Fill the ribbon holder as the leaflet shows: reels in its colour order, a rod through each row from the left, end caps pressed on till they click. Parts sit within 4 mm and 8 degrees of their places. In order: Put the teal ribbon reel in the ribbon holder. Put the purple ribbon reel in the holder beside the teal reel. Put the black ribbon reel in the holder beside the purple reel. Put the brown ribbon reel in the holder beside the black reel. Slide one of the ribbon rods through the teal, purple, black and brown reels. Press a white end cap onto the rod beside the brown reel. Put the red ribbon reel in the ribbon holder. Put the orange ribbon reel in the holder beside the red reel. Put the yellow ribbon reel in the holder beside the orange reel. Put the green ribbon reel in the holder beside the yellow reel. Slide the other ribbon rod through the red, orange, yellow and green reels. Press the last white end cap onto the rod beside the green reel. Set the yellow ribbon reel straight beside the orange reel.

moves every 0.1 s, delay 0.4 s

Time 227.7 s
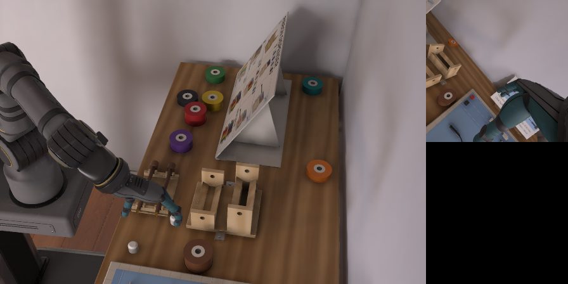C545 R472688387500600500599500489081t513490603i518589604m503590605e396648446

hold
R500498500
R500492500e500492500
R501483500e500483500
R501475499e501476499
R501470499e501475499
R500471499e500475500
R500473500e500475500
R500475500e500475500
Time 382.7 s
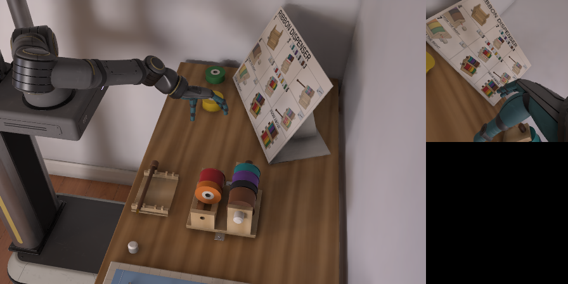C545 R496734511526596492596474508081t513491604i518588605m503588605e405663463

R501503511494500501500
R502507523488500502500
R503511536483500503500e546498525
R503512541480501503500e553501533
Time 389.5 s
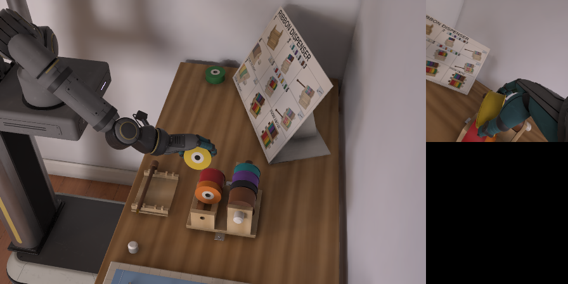C545 R491725459535587536594466490063t512502606i518577606m503577605e393645471

hold
hold
hold
hold
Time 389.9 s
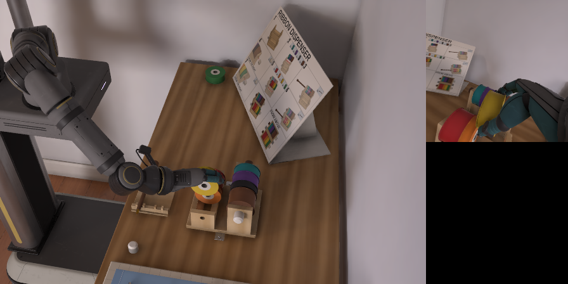C545 R495731445537577552593466484063t512502606i518577606m503577605e402662464

hold
R501500501
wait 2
R500499501t504542493
hold
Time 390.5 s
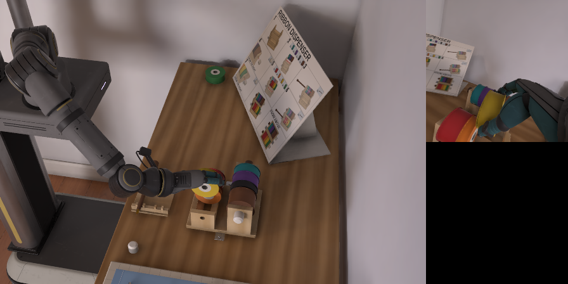C545 R495731445537577551593466484063t512502606i518577606m503577605e402663463

hold
R501507502503500499500
R501515503505501498500
R501525503
R500530501
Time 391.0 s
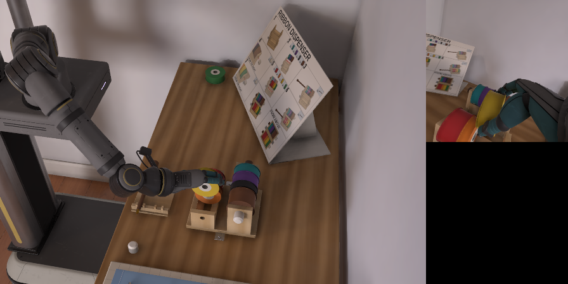C545 R495731445537577551593466484063t512502606i518577606m503577605e402663463

R500532501501500500500
R500531501
R501526501
R500521501
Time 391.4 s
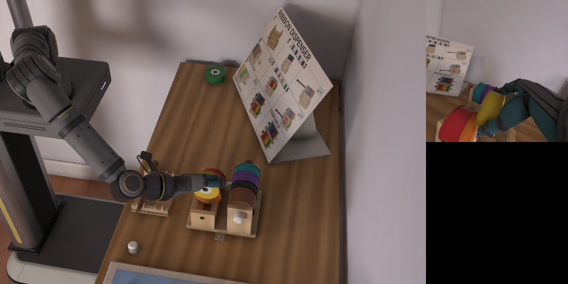C545 R496735446539574554592465481063t513502606i518576606m503577606e402667462

R500512500
hold
hold
hold
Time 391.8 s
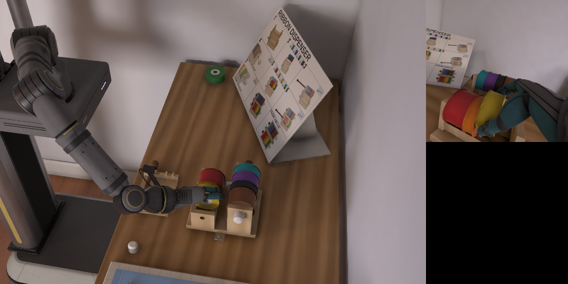C545 R496747446539574555592465481063t513502606i518576606m503577606e404675461

Rt502532497i499477498m500489499
Rt500511501i500492501m500496500
Rt500499500i500501500m500501500
Rt500499500
Rt500499500i500502500m500502500
Rt500499500i500502500m500503500
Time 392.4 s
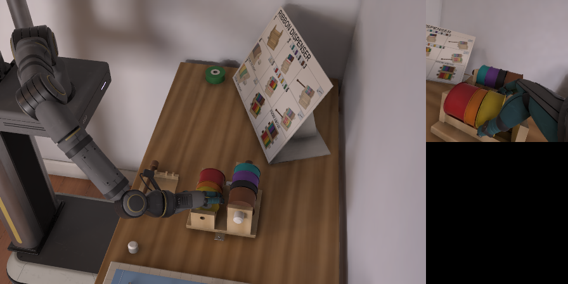C545 R496750446539574555592465481063t513501606i517576606m503577606e405678460

Rt500496500i500507500m500507500
Rt501494499i500508499m500508500
Rt501494499
Rt500497499
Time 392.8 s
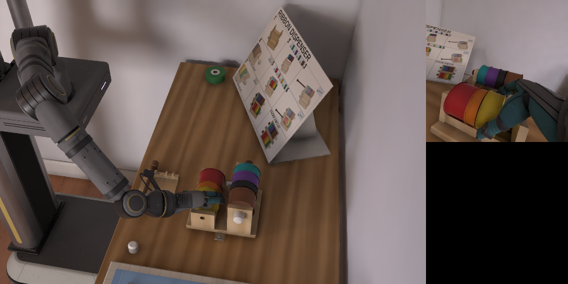C545 R496750446539574555592465481068t512498605i518579606m503579606e405678460

Rt500498499
hold
R500498500t500499500
R500485501i500502499
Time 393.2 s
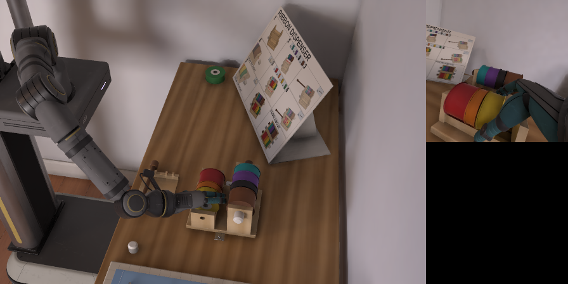C545 R496750446539574555592465481081t513493604i518586605m503587606e405678460

R500470503499499501500
R497459515495497502500
R495459529491494503500
R492465544487491505500
R490474553485489506500
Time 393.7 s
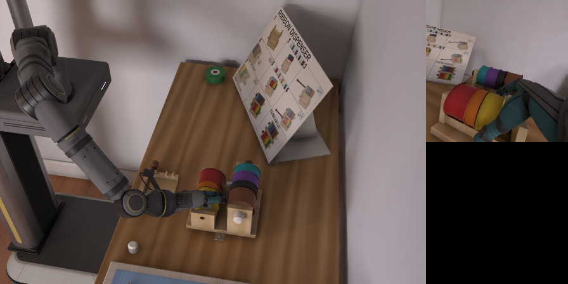C545 R496748446539574555592465481081t513491604i518586605m503587606e404677460

R491479558483488507500
R493482559483487506500
R497484559483487506500
R502487560483487505500
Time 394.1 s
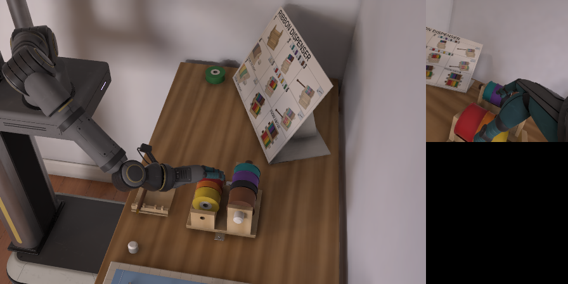C545 R494734455533580549594467490081t513491604i518584606m503588606e401660464

R509489560482487504500
R514492560482487503500
R520494560482487501500
R524497560483486500500
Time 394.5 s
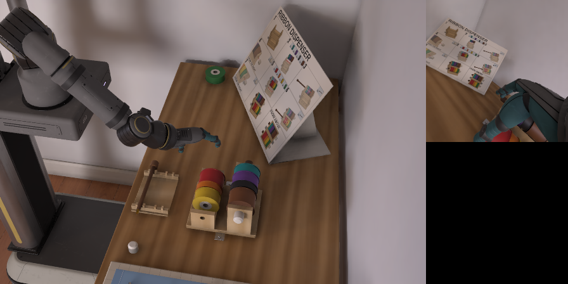C545 R491728476520592534596475511081t513491604i518584606m503588606e399643474

R527498559483486500500
R527499559483487499500
R525500559483487498500
R522502559483486496500
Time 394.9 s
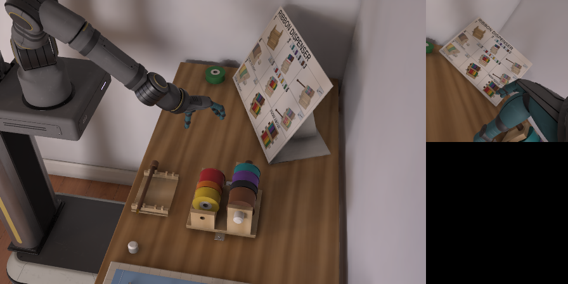C545 R495725497513598515593483531081t513491604i518584606m503588606e405635486

R518504558484485495500
R515505557485484493500
R510507554487484492500
R507509552488484491500
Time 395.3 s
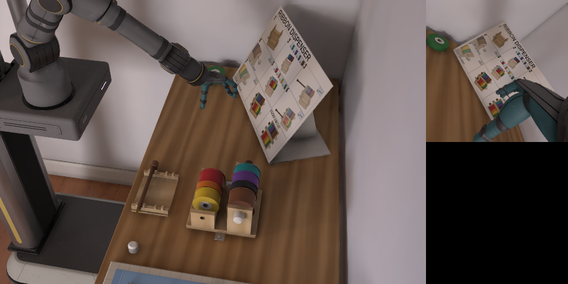C545 R504725518513599495586491550081t513491604i518584606m503588606e415633501

R502511549489484490500
R499513547490484489500
R495514544492483488500
R493515542493483488500
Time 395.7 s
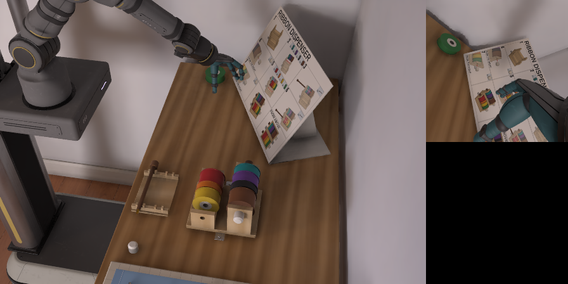C545 R511727539523595479574497567081t513491604i518584606m503588606e422634515

R492516540494483488500
R491517540494483487500e516517500
R490518539495483487500e517520499
R489519537495482487500
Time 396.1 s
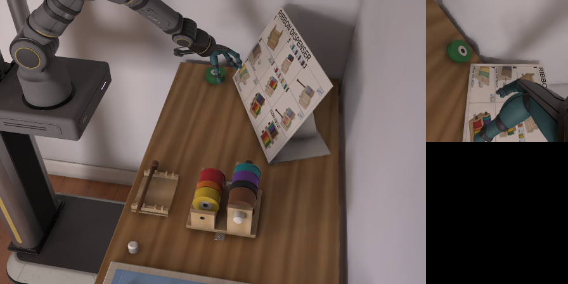C545 R511731557540588474558498581081t513491604i518584606m503588606e426637521

R487520535495482488500
R486521534496482488500
R486522532496482488500
R486522531497483488500
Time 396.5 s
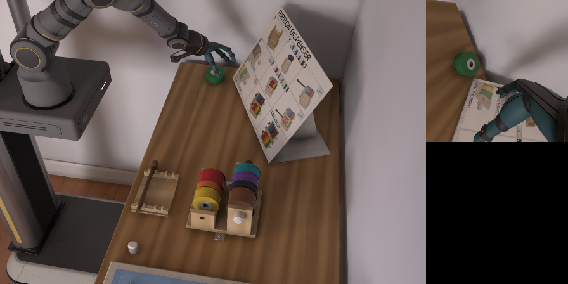C545 R509737572559578478539497592081t513491604i518584606m503588606e432643522

R487519525498485489500
R490515519499489492500
R494508510499493495500
hold
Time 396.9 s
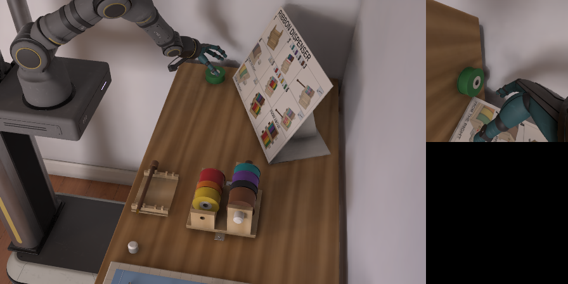C545 R504745585574566489516498599081t513491604i518584606m503588606e438651524

hold
R500500499
R500500499
hold
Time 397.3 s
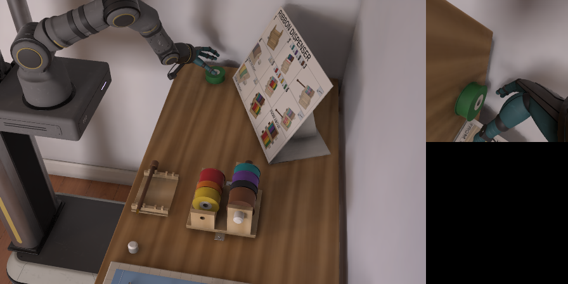C545 R501750594582557499501500600081t513491604i518584606m503588606e442658526

hold
R500499498
hold
R500499498
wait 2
R499511498
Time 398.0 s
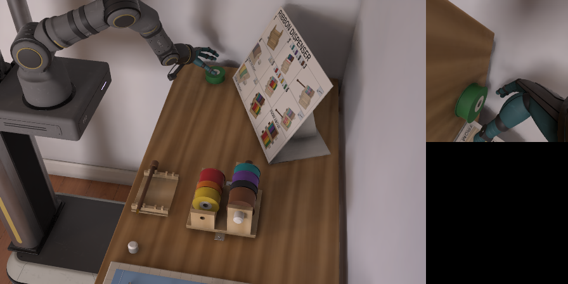C545 R501751594582557500500500600081t513491604i518584606m503588606e442658526

R499522498501500501500e508519498
R499528498e510525498
R500524499
R500515499
hold
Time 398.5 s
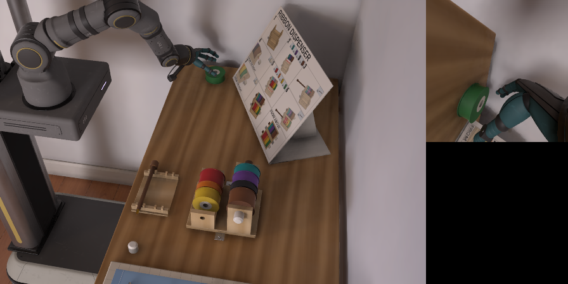C545 R500753593582557500500500600081t513491604i518584606m503588606e442659526

hold
hold
Rt500502501i500501500m500498500
Rt500508501i500495500m500493500
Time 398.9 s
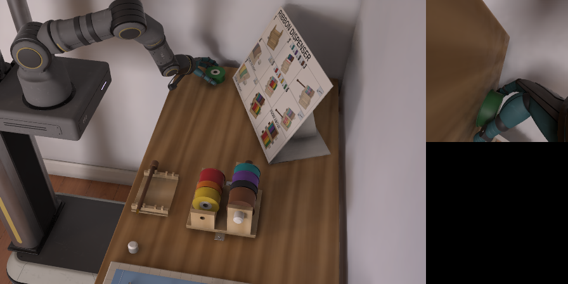C545 R500761593582558500500500600081t513491604i518584606m503588606e445667526

Rt500512501i500492500m500489500
Rt500511500i500491499m500489499
Rt500499500i500503500m500501500
Rt500512502i500493502m500499500
Rt501532500i499480501m500493500
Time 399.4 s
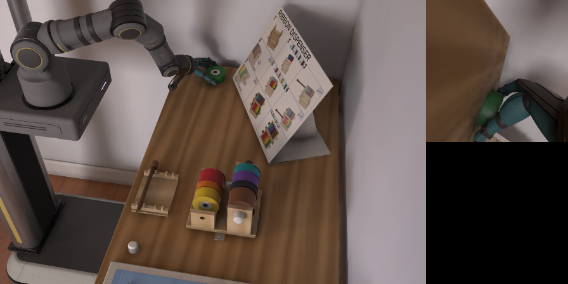C545 R500761593582558500500500600075t513495605i517581606m503583606e445667526

Rt503547491i499469496m501483498
R500497498t503544491i499469496
R498485493501501501500i500469496
R497471485504503502500i500470497
